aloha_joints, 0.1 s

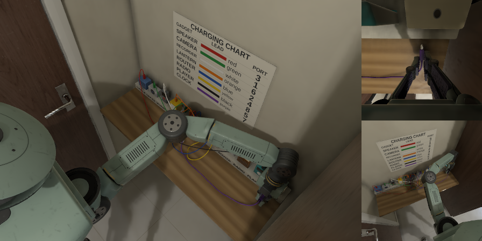R joints -1 109 99 72 65 89 -71, 706 -358 34, -8 0 -100, 3 -100 0, 9. Torso joints 612. Base. Camera 232 -410 960, 43 44 -79, 73 -69 1
[-0.013, 1.905, 1.731, 1.265, 1.132, 1.549, -1.240, 0.08, 0.612, 0.000, 0.000, 0.000]

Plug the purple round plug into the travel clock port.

[-0.008, 1.900, 1.734, 1.248, 1.135, 1.551, -1.227, 0.06, 0.612, 0.000, 0.000, 0.000]
